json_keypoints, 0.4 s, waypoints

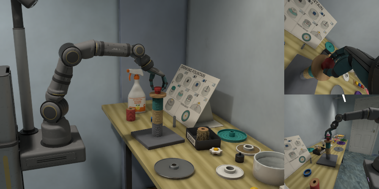R 558 -6 273, -1 1 -100, 98 -20 -1, 32, tips 13 18 104, 19 63 106, 3 62 105. Base. Camera -49 -1522 722, 31 91 -28, 94 -33 0
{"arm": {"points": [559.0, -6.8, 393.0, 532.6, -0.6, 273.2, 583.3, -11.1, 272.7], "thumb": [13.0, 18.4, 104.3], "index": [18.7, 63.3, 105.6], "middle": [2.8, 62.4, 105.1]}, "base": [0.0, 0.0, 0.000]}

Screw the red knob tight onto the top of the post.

{"arm": {"points": [558.0, -6.4, 393.7, 551.8, 10.9, 273.7, 565.6, -23.3, 273.8], "thumb": [14.4, 32.9, 100.4], "index": [17.8, 50.8, 103.3], "middle": [3.1, 56.3, 103.8]}, "base": [0.0, -0.1, 0.000]}
